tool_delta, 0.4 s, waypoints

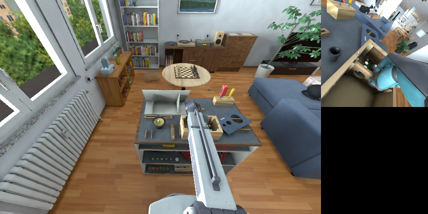R 331 760 603, 1 100 0, 100 -1 -5, 0, tips 15 40 122, 16 61 122, 7 33 71, -8 29 64, -18 31 56. Base. Camera 879, 0 69 73, 100 0 0

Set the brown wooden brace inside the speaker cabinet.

R499500499500500500504t500490500i499507501m500501507r501500503l500500502 B500500500
